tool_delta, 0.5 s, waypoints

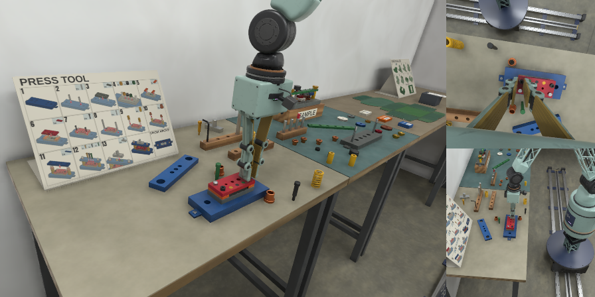R 107 361 664, -1 100 0, -74 -1 -67, 17. Base. Camera 1292, 4 42 91, 99 -10 0

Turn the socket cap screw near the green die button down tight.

R520503502501501500499 B500500500
